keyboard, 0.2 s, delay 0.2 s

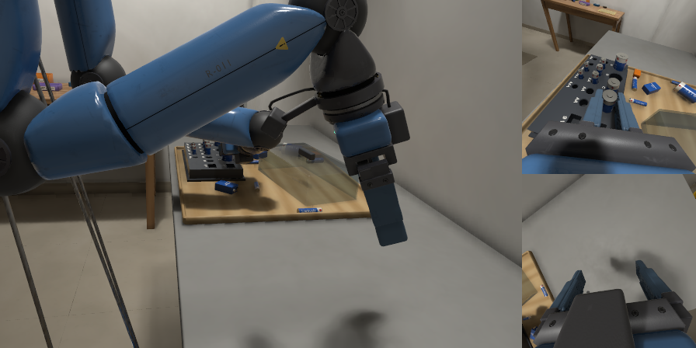R 152 183 446, 41 91 8, -7 12 -99, 94. L -60 279 990, -35 42 83, 92 0 39, 24. Base. Camera 1121, 2 32 95, 100 -7 0

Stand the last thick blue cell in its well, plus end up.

L> d1 f2 z15
